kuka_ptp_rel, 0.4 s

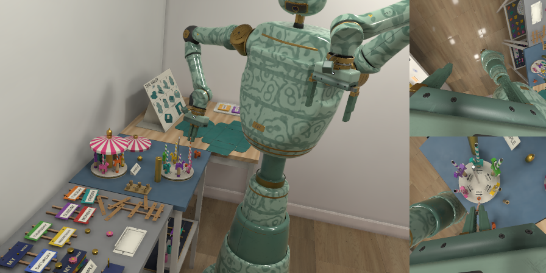R joints 38 86 -114 127 9 -43 -88, 149 -374 156, 25 6 -97, 23 -97 0, 7. L joints 5 140 2 123 161 -83 47, 300 350 593, 0 0 -100, 0 -100 0, 110. Torso joints 555. Base. Camera 1250 880 948, -62 -66 -42, -76 65 11

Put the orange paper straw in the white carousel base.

R: PTP_REL {A1 -0.51, A2 -1.02, A3 0.02, A4 -1.21, A5 -0.87, A6 0.30, A7 0.94}
R: GRIP(8.2)
L: PTP_REL {A1 -0.13, A2 0.05, A3 0.10, A4 -0.05, A5 0.02, A6 0.03, A7 0.02}
